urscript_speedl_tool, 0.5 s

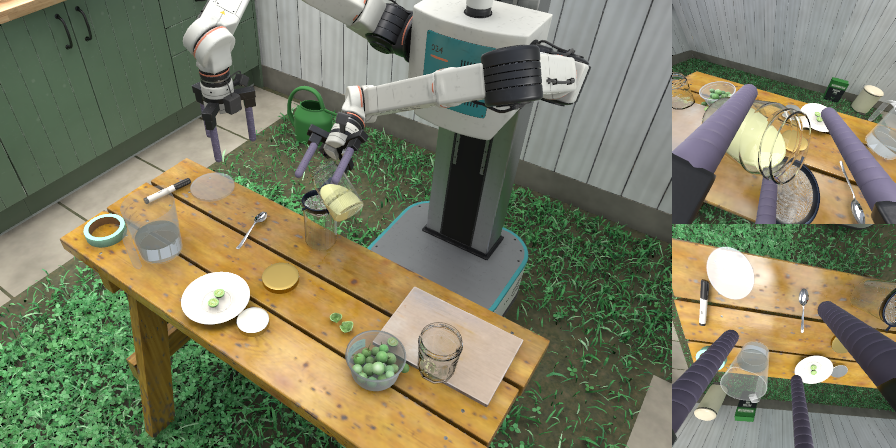R -261 753 1102, 1 100 -1, 94 0 34, 105. L -42 768 965, -38 26 -89, -89 -35 28, 86. Camera 1725, -1 68 74, 100 1 0

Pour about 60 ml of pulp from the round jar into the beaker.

speedl(in_tool([0.000, 0.000, 0.000, 0.00, 0.00, 0.00]), a=5) # right
rq_move(25) # right
speedl(in_tool([-0.014, 0.003, -0.003, 0.00, 0.20, 0.28]), a=5) # left
rq_move(154) # left
